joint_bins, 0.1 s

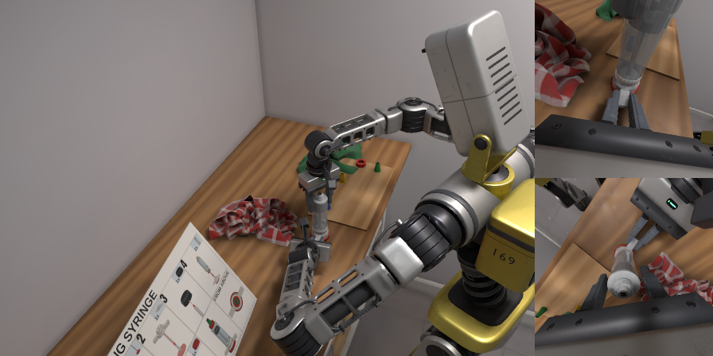R joints 89 -4 -91 70 -90 89 -95, 442 88 137, 0 0 -100, 19 98 -1, 56. L joints 29 62 -64 113 -102 17 -28, 416 129 25, 45 -72 -53, -85 -53 0, 17. Torso joints 465. Base. Camera -255 816 1036, 62 -48 -62, -66 -75 -8

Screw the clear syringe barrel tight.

128 129 128 129 128 128 127 87 128 128 128 128 128 128 128 0 128 128 128 128
